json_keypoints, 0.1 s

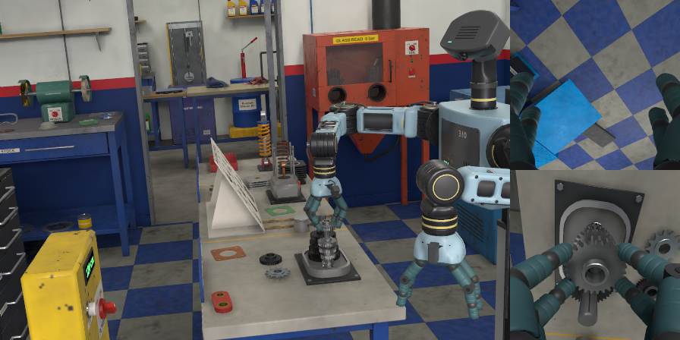R 434 -141 948, 0 0 -100, 100 6 0, 37, tips 19 -26 131, 19 27 131, -19 26 131, -19 -26 131. L 413 491 1001, 0 0 -100, -77 64 0, 110, tips 19 63 131, 19 -63 131, -19 -63 131, -19 63 131. Base. Camera 890 1454 1517, -16 -96 -24, -98 18 -7
{"right": {"points": [433.6, -140.7, 1068.5, 405.2, -142.5, 948.4, 462.3, -139.0, 948.5], "thumb": [19.0, -26.5, 130.7], "index": [18.6, 27.0, 131.0], "middle": [-18.6, 26.5, 131.2], "ring": [-18.6, -26.2, 130.9]}, "left": {"points": [413.1, 491.3, 1120.9, 363.3, 532.6, 1000.8, 462.6, 449.1, 1000.9], "thumb": [18.6, 62.9, 131.4], "index": [18.6, -63.1, 131.2], "middle": [-18.6, -63.3, 131.2], "ring": [-18.6, 63.1, 131.2]}, "base": [0.0, 0.0, 0.000]}

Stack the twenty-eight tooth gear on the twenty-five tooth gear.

{"right": {"points": [433.5, -140.4, 1046.8, 412.6, -141.5, 926.7, 455.0, -138.9, 926.8], "thumb": [18.6, -13.7, 127.3], "index": [18.6, 7.3, 124.7], "middle": [-18.6, 7.5, 125.2], "ring": [-18.6, -7.2, 125.0]}, "left": {"points": [413.1, 491.4, 1120.7, 363.0, 533.0, 1000.7, 462.7, 449.2, 1000.8], "thumb": [18.6, 63.5, 132.0], "index": [18.6, -63.9, 131.3], "middle": [-18.6, -63.2, 131.3], "ring": [-18.6, 63.8, 131.0]}, "base": [-0.1, -0.2, 0.000]}
